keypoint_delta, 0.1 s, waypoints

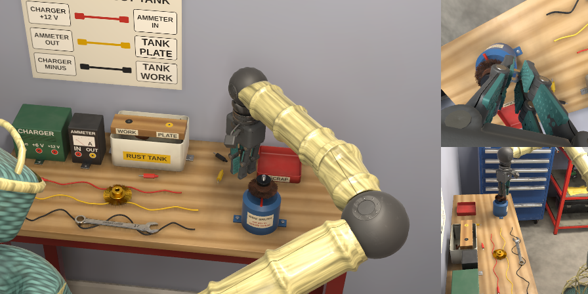R 89 1142 1333, 0 100 0, -68 0 73, 13. Camera 2111, 2 63 78, 100 -3 0

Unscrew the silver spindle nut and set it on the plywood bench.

R461540499476500506522500498
